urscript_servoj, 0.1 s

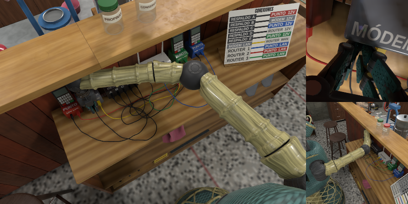R joints 93 2 83 59 -83 -86 64, 873 182 47, -2 -1 -100, -11 -99 1, 10. Torso joints 526. Base. Camera 293 189 958, 40 -26 -88, -59 -81 -3
servoj([1.6204, 0.0266, 1.4401, 1.0379, -1.4514, -1.5034, 1.1166])
rq_move(232)
set_torso([0.526])
set_base([0.000, 0.000, 0.0000])

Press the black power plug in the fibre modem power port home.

servoj([1.6238, 0.0314, 1.4373, 1.0497, -1.4586, -1.4900, 1.1196])
rq_move(255)
set_base([0.000, 0.000, -0.0004])
